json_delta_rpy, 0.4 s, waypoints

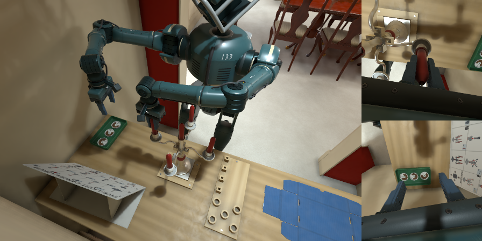R 437 -339 362, 0 0 -100, 98 21 0, 66. L 407 -142 300, 2 4 -100, -5 -100 -4, 20. Base. Camera 840 176 961, -59 -26 -77, -41 91 1

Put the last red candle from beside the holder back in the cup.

{"right": {"position": {"x": -0.3, "y": -0.6, "z": 0.3}, "rotation": {"roll": 0.7, "pitch": 0.1, "yaw": 0.0}}, "left": {"position": {"x": 0.0, "y": 0.2, "z": -0.1}, "rotation": {"roll": 0.1, "pitch": 0.1, "yaw": 0.0}, "grip": 0.29}, "base": {"forward": -0.6, "left": 0.3, "turn_left": 0.0}}
